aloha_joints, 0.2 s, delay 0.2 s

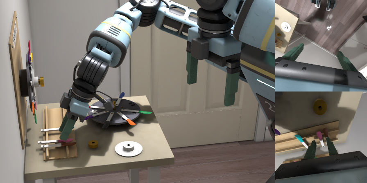R joints -25 134 43 94 85 -54 68, 640 -370 50, 41 -15 -90, 35 94 1, 34. L joints 159 16 -87 80 -58 107 -111, 474 53 322, 0 0 -100, 0 100 0, 110. Torso joints 301. Base. Camera 1056 701 735, -47 -76 -44, -85 53 0
[2.775, 0.277, -1.525, 1.388, -1.009, 1.867, -1.930, 1.00, -0.428, 2.333, 0.754, 1.643, 1.485, -0.951, 1.194, 0.31, 0.301, 0.000, 0.000, 0.000]

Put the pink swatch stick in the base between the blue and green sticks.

[2.775, 0.277, -1.525, 1.388, -1.009, 1.867, -1.931, 1.00, -0.455, 2.349, 0.755, 1.597, 1.487, -0.932, 1.178, 0.02, 0.301, 0.000, 0.000, 0.000]
